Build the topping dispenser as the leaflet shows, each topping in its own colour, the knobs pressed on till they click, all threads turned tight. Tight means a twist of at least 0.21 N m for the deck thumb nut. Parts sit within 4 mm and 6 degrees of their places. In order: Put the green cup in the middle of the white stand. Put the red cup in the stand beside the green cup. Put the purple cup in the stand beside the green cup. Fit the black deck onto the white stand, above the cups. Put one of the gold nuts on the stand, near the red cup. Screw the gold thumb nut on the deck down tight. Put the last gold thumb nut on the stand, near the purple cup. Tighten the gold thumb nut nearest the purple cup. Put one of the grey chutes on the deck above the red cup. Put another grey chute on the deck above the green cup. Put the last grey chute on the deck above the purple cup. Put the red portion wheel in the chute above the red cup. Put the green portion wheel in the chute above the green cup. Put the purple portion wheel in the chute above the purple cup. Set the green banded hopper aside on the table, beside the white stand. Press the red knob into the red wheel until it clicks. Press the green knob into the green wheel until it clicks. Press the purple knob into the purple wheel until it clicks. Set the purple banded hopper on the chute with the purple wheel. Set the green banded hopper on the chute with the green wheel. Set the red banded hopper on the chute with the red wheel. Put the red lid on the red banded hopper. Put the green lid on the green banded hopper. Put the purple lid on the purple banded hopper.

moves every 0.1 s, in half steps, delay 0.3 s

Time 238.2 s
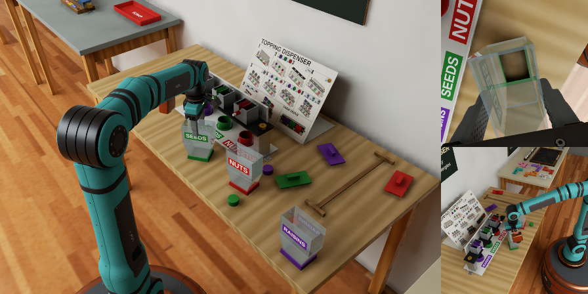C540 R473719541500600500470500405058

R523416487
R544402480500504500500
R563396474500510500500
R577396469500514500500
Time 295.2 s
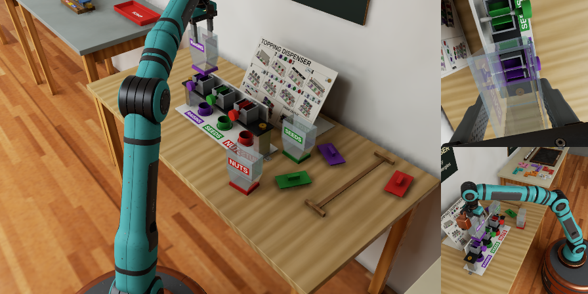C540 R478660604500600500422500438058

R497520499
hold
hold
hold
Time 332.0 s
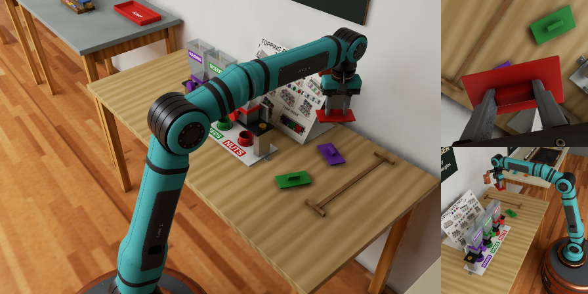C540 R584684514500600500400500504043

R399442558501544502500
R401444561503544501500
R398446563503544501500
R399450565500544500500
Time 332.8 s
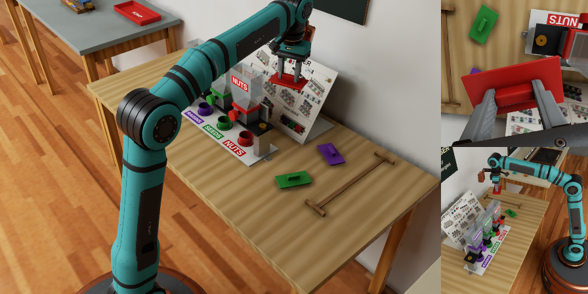C540 R548663535500600500417500556043

R406470565501528502500
R413480562500520500500
R429498550
R449514535
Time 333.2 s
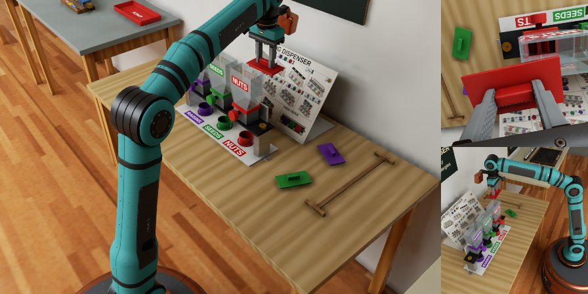C540 R530656548500600500434500575043

R471526518
R489526504
R496518497
hold
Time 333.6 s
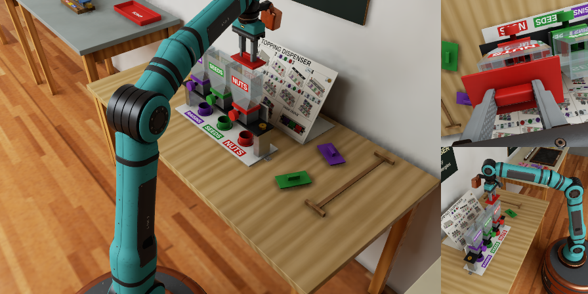C540 R518657557500600499439501579043

hold
hold
hold
hold
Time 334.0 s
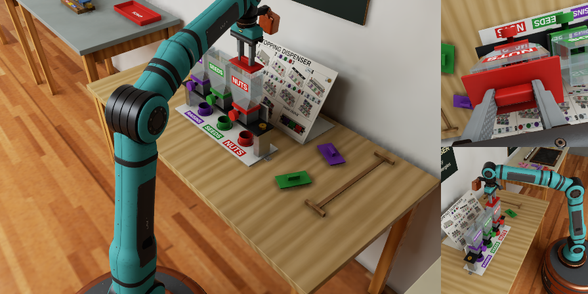C540 R517660557500600500439500579043

R502498495
hold
R502498495
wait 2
R498498496
R498502496502502499500
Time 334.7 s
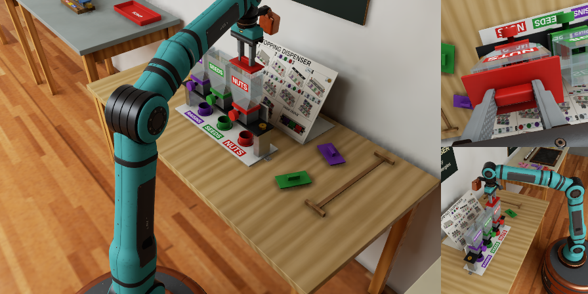C540 R517660557500600500439500579043

R498506496
R500508496
R500508496
R501508497
R499508498
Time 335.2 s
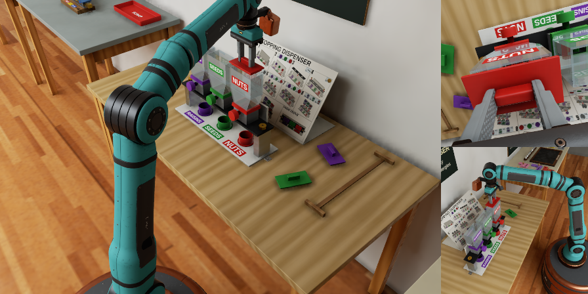C540 R517661557501600500439500579043

R499508498
R498508496
R498508496
R500508496
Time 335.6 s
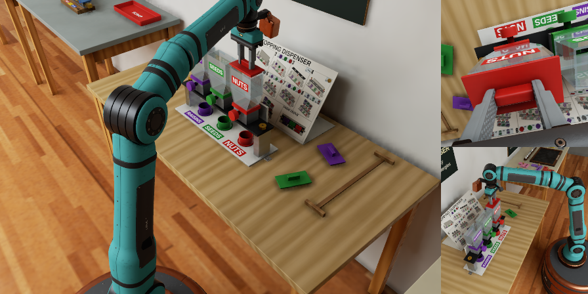C540 R517663557501600500439500579043

R501508497
R501506497
hold
R499496498
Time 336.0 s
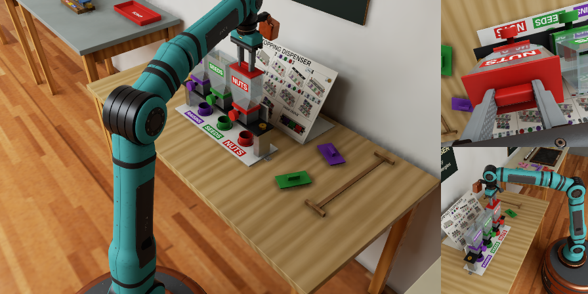C540 R517666557501600500439500579043

hold
hold
hold
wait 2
R500498496500500500510
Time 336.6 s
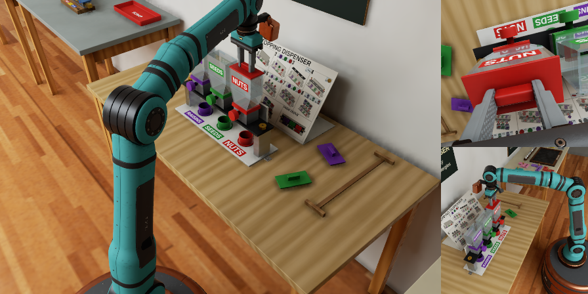C540 R517666557501600500439500579043

R500498496500500500509
hold
hold
hold
hold
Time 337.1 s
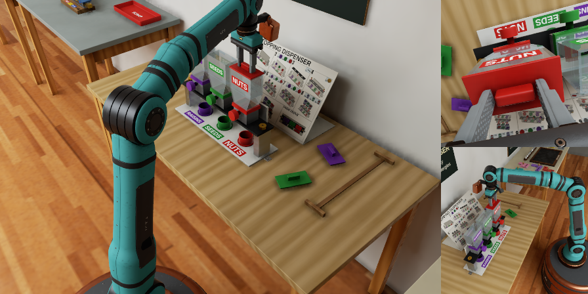C540 R517666557501600500439500579052

R498482496
R500468496
R501450493
R507442487
R521448468500502500500
R537462443500504500477
R553488418500508500500
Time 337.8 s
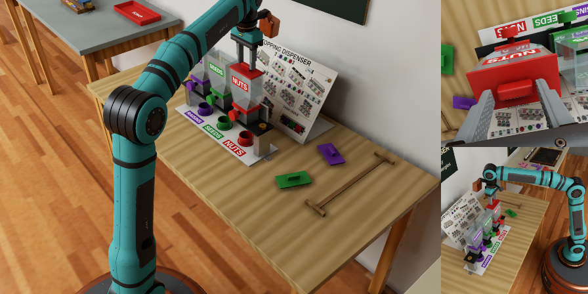C540 R517662557501600500439500579052

R560514406500512500500
R563546406500516500500
R558570414500518500500
R551588426500516500500
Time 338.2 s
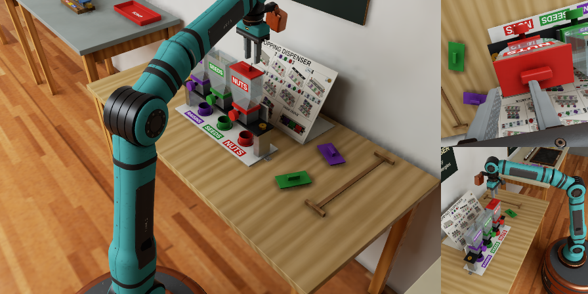C540 R523655549500600500441500581029

R545598432500516500500
R541604438499516498500
R538606440499518498500
R536606441499516498500
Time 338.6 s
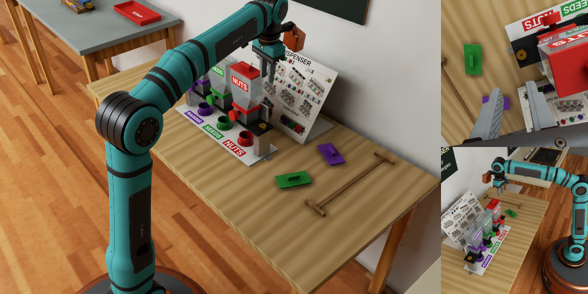C540 R534666533500600501450499586029

R539608442500516500500
R541606441500516500500
R541604438500518500500
R541602437499518498500
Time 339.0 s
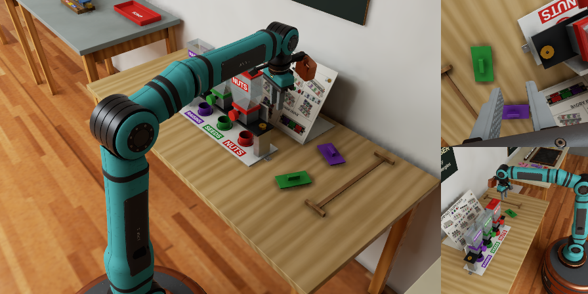C540 R541686523500600500459500591029

R541602437499516498500
R539604442500514500500
R534602449500512500500
R525594463500510500500
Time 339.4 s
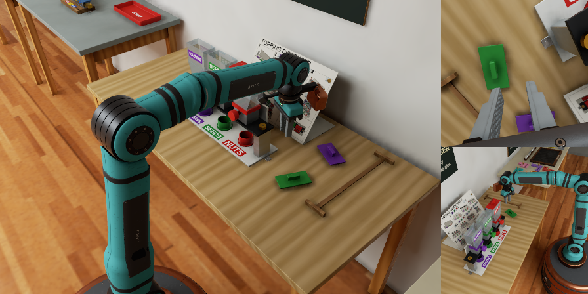C540 R549705512500600500469500595029

R514580476
R507560487
R502542495
R499524498
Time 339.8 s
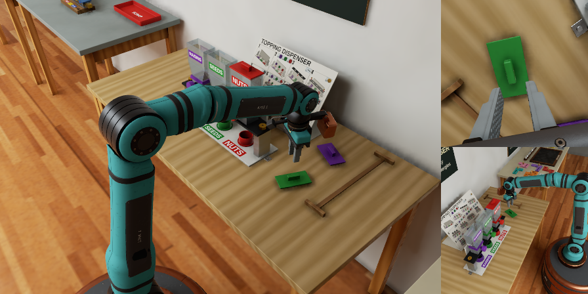C540 R555724503499600500477500597029

hold
hold
hold
hold
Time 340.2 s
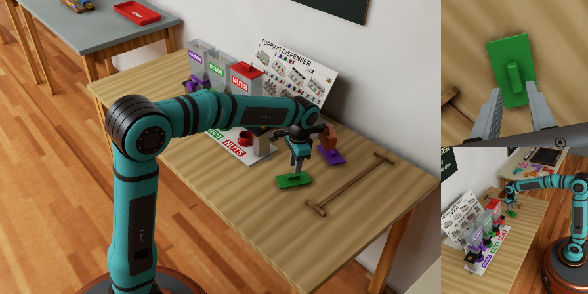C540 R556733501499600500478500597029

hold
hold
R498498501
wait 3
R497504499
R497514499
R497530499
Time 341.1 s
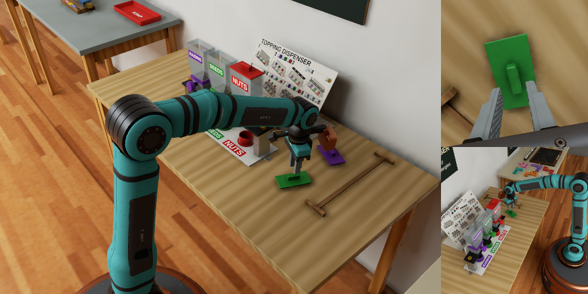C540 R556734502500600500478500597029

R497540499
R497542499501500497500
R499538498
R499528498
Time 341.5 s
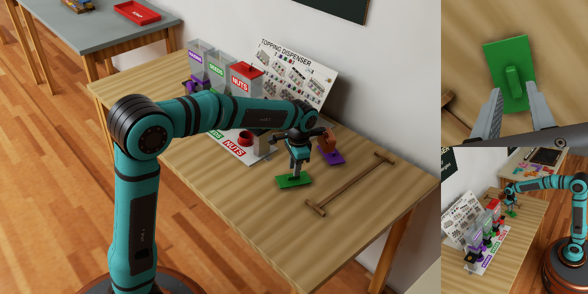C540 R556737502500600500478500597029

R499516498
R500506500
hold
hold
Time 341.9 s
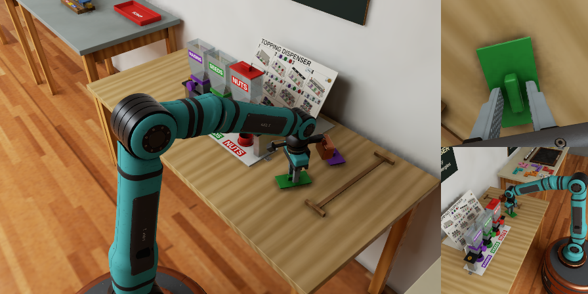C540 R556744502501600500478500597029

R497498499500500500471
hold
hold
hold
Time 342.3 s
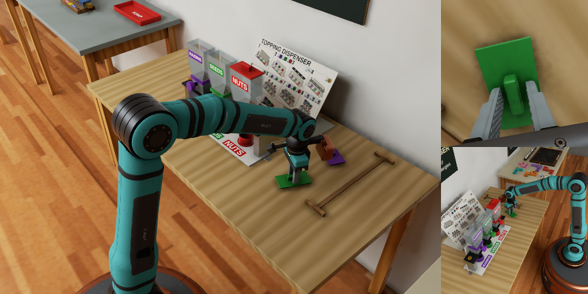C540 R556745502501600500478500597029

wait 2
R499482498
R497466499
R489440501502504499500
R478420505500508500500
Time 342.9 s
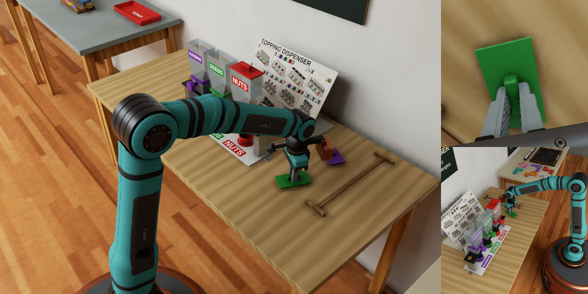C540 R556745502501600500478500597013

R458404514500516500500
R439398522500524500500
R424400528500530500500
R417404532500534500500
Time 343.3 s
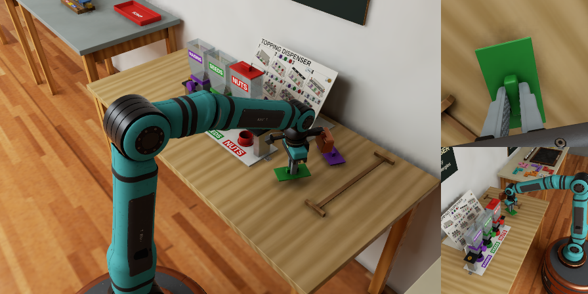C540 R554736502501600501480499598013

R414406534501536502500
R415408536501538502500
R414408538501538502500
R417408541501536502500
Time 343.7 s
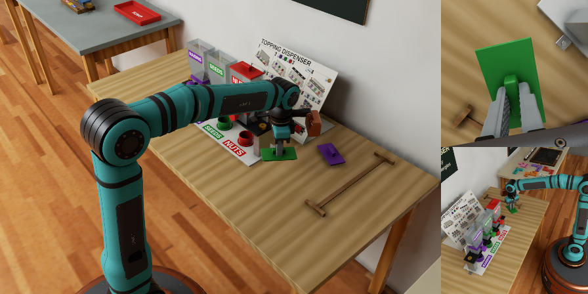C540 R540717508501600500500500600013

R421404543501536502500
R425402546501536502500
R428400548501538502500
R435398552501538502500
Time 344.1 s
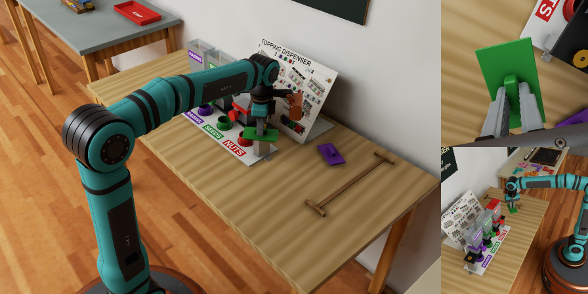C540 R527703514501600500520499598013

R439398556501538502500
R444398560501536502500
R449402569499536503500
R455406575499536503500
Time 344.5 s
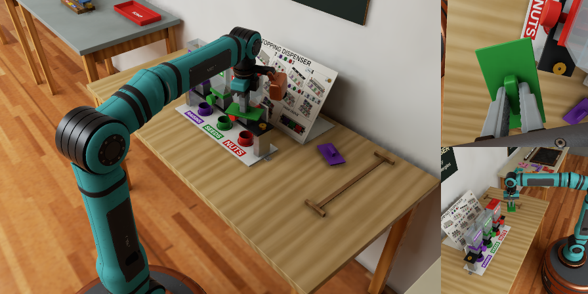C540 R513683524501600501545499589013

R460414586501536502500
R465422594500536500500
R469434606500532500500
R476446614501526502500
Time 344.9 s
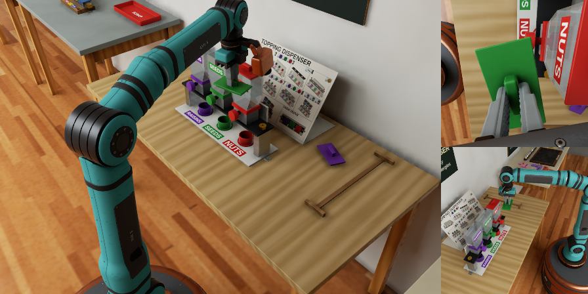C540 R504665537500600500565500576013

R481462620501518502500
R485474622
R488490619
R492504610
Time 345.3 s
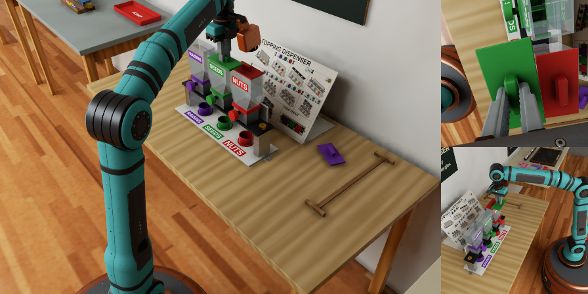C540 R499654556501600500578500563013

R494520588
R496530564
R499534535
R500532512
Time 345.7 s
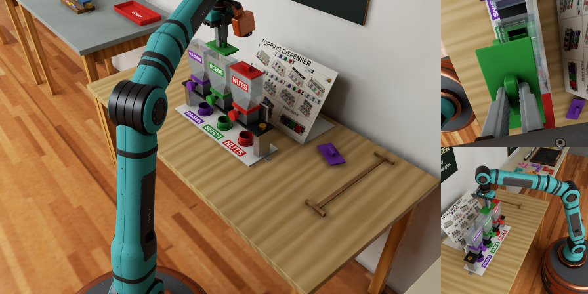C540 R497653577500600500580500561013

R500520500
hold
R499500498
hold
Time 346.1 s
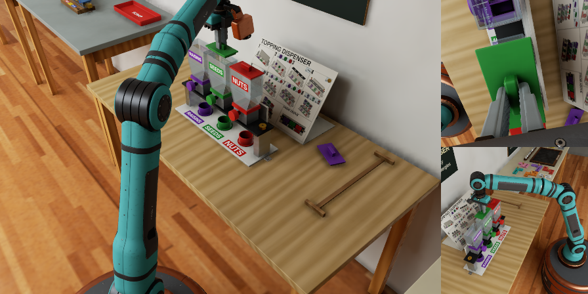C540 R496659584500600500579500561013

hold
hold
hold
R500496496
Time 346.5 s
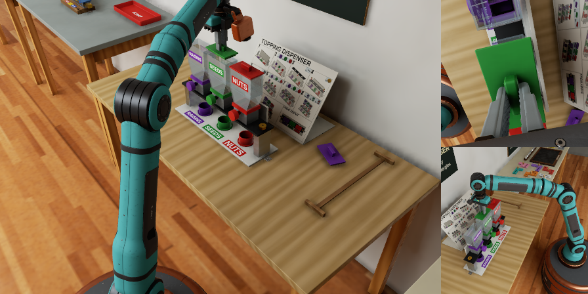C540 R496660584500600500579500561013

R502494495
hold
R500496496
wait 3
R500498496
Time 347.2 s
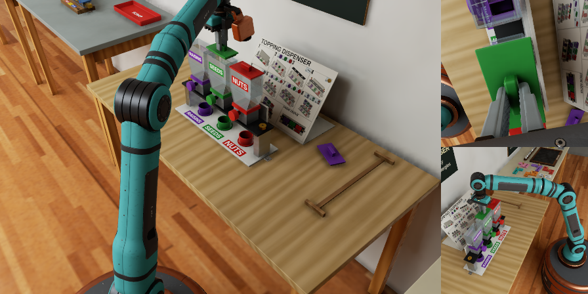C540 R496660584500600500579500561013

R500502496501500497500
R498506496
R499506498
R499508498
R501508497
R500510496
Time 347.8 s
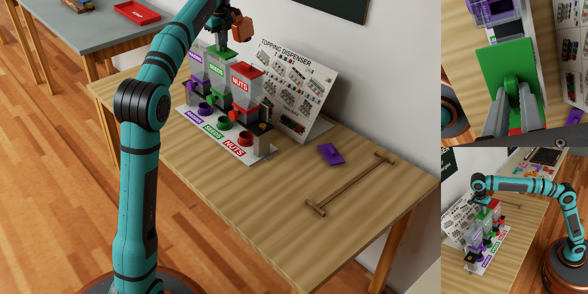C540 R496661584501600500579499561013

R500508496
R500508496
R499508498
R499508498
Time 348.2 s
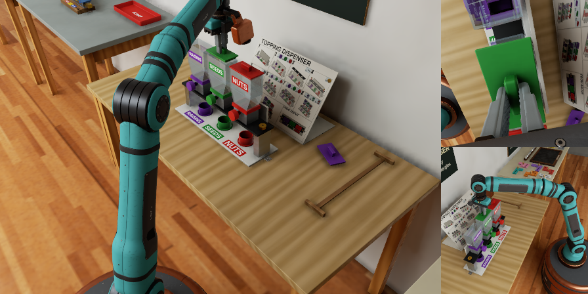C540 R496663584501600500579499561013

R499510498
R500506496
R500502496
hold
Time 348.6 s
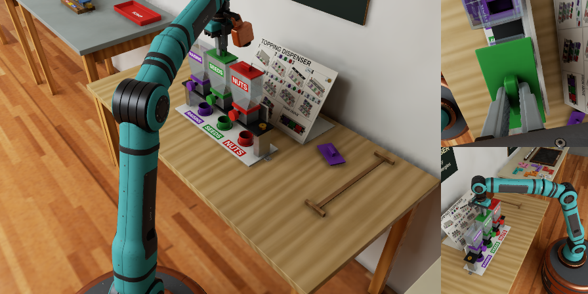C540 R496665584501600500579499561013

hold
R499496498
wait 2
R500496496
R500498496500500500510
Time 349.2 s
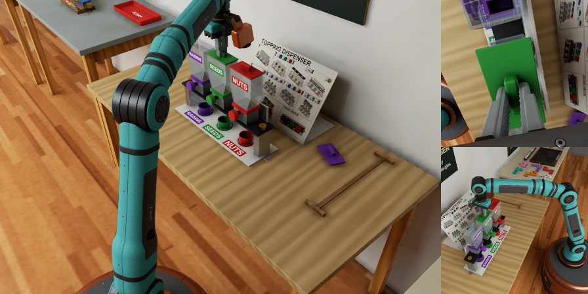C540 R496666584501600500579499561013

hold
hold
hold
hold
hold
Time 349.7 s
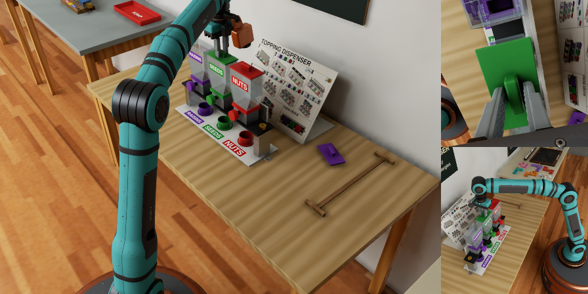C540 R496666584501600500579499561023

R500482496
R500464496
R504446495
R514438492
R541444484500502500500
R571458475500504500506
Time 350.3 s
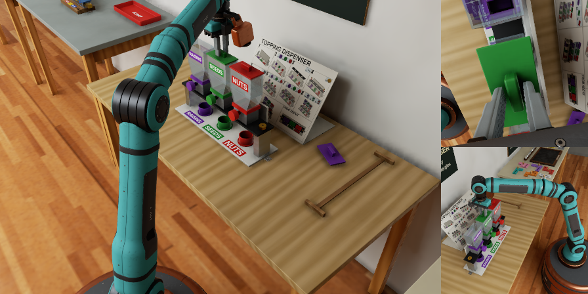C540 R496664583501600500579499561023

R599488464500508500500
R612514455500512500500
R613538447500512500500
R609552445500514500500
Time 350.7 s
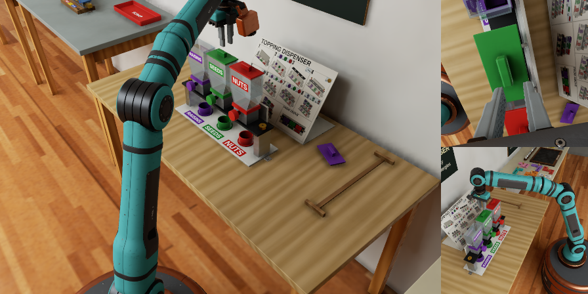C540 R503655581501600500580499560024

R604562448502514499500
R601570447502514499500
R596574447500512500500
R595578445499512498500
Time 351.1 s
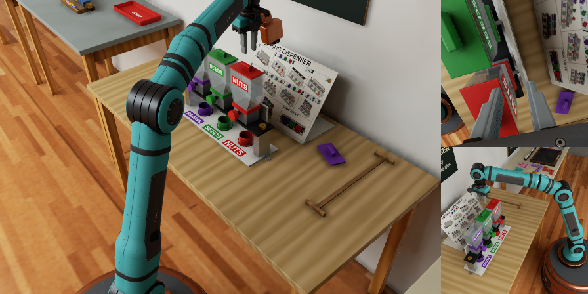C540 R523660573501600500584499554029

R594580446499512498500
R592580447499514498500
R592580447500514500500
R590582448500514500500
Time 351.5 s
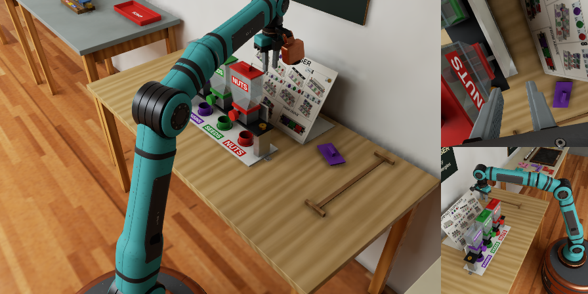C540 R541674564500600500588500547029

R590584448500512500500
R590582448500512500500
R590584448500514500500
R588584449499514498500
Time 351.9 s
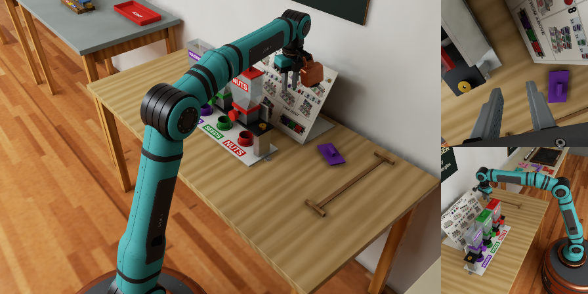C540 R558689555500600500592500539029

R586586448499514498500
R587586450501512497500
R585588451502512499500
R580584454500510500500
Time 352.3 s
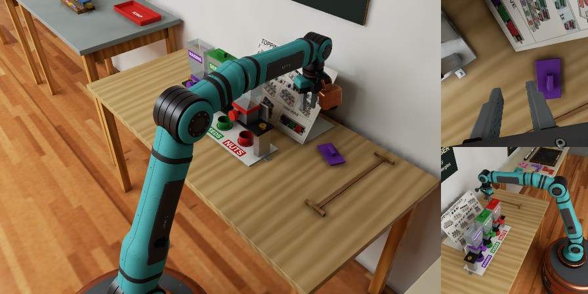C540 R574705547500600500595500532029

R567578461
R553570468
R531554481
R513540491
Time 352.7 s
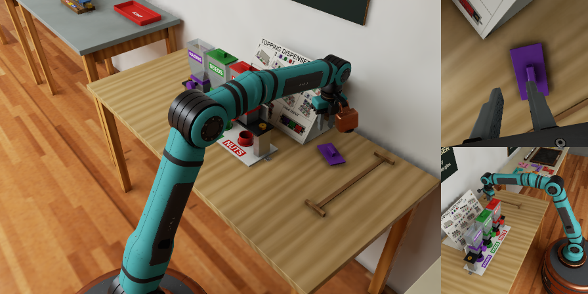C540 R588719539500600501597500525029

R503522496
hold
hold
hold
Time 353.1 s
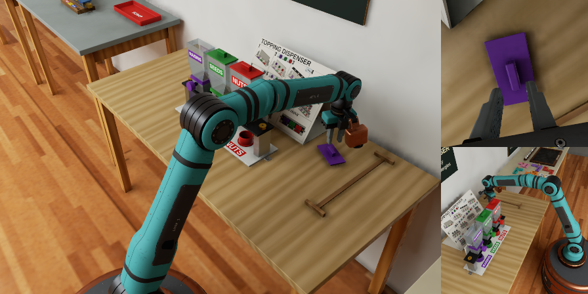C540 R597732534500600500597500524029

R498496501
hold
hold
R497498504
hold
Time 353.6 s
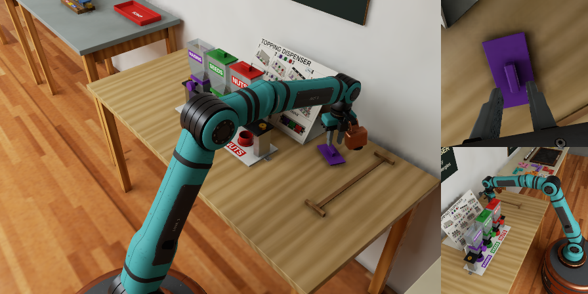C540 R597733534500600500597500524029

hold
hold
R499504498
R498514496
R496530497
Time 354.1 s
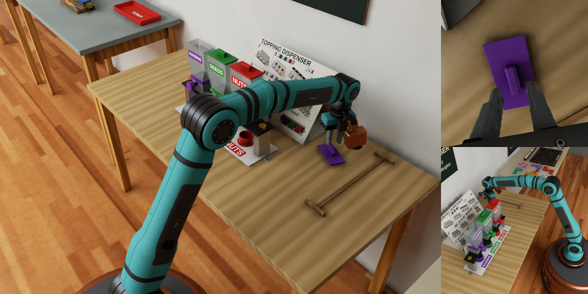C540 R596733535500600500597500524029

R496542497
R497544499
R497540499502500499500
R497528499
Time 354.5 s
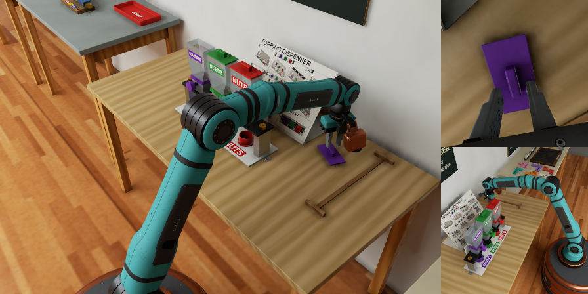C540 R596737534500600500597500524029

R497516499
R499504498
hold
hold
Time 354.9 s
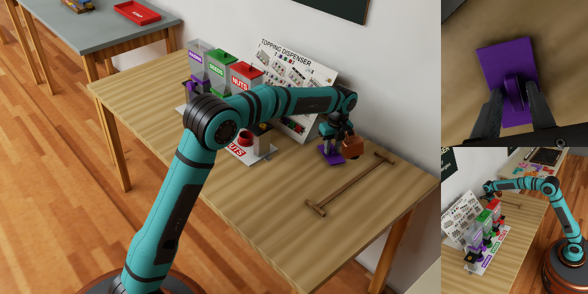C540 R596744535500600501597500524029

R499496498500500500471
hold
hold
hold
hold
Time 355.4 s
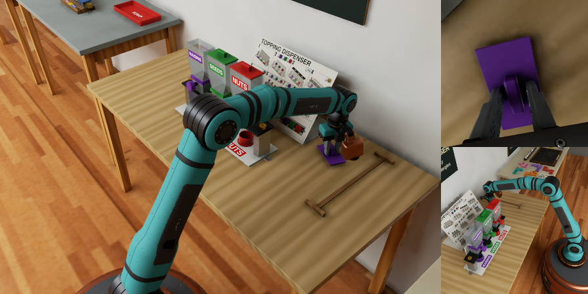C540 R596745534500600501597500524026

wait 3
R499498498
hold
hold
R499484498
R498464496
R495434498
R489412504
R474394514
